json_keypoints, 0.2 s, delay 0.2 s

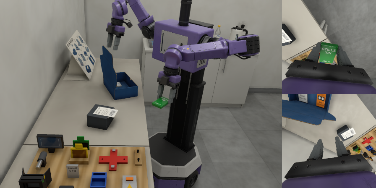R 471 -166 362, 20 -5 -98, -6 100 -7, 40. L 510 266 231, 15 2 -99, -11 99 0, 51. Base. Camera 1331 872 793, -65 -60 -47, -70 71 6
{"right": {"points": [447.2, -159.6, 479.6, 472.9, -196.1, 364.2, 469.5, -136.0, 360.2]}, "left": {"points": [491.6, 264.6, 349.9, 506.4, 301.7, 231.3, 514.0, 231.2, 231.4]}, "base": [0.0, 0.0, 0.000]}

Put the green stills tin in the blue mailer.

{"right": {"points": [446.4, -159.5, 479.9, 472.3, -195.9, 364.6, 468.9, -135.9, 360.6]}, "left": {"points": [490.9, 264.7, 350.4, 506.3, 297.9, 231.8, 513.0, 235.2, 231.9]}, "base": [-110.6, 0.0, 0.000]}
